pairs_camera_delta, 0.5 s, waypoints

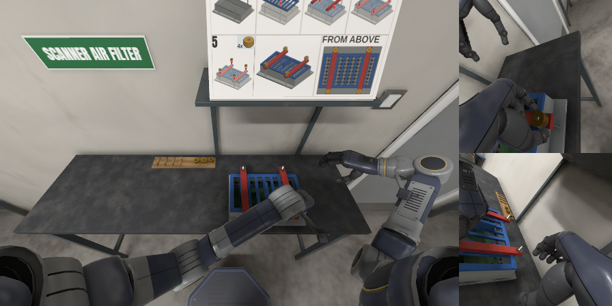R 376 75 604, -31 45 84, -76 -65 7, 65, tips 15 7 124, 21 86 126, 4 87 125, -12 87 122, -28 89 109. L 241 218 587, 0 66 75, -82 43 -37, 19, tips 16 -23 124, 14 -71 125, 6 -44 67, -10 -42 60, -21 -40 55. Base. Head 0 49. Camera 685, 0 -66 -75

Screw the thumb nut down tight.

R: position x=+0 y=+0 z=+0 grip=-1 thumb thumb_x=+0 thumb_y=+0 thumb_z=+0 index index_x=+0 index_y=+0 index_z=+0 middle middle_x=+0 middle_y=+0 middle_z=+0 ring ring_x=+0 ring_y=+0 ring_z=+0 little little_x=+0 little_y=+0 little_z=+0 | L: position x=+0 y=+0 z=+0 grip=-19 thumb thumb_x=-3 thumb_y=-15 thumb_z=-2 index index_x=+2 index_y=+14 index_z=-2 middle middle_x=+0 middle_y=+0 middle_z=+1 ring ring_x=+0 ring_y=+1 ring_z=+2 little little_x=+1 little_y=+0 little_z=+2 | base forward=+0 left=+0 turn_left=+0.0
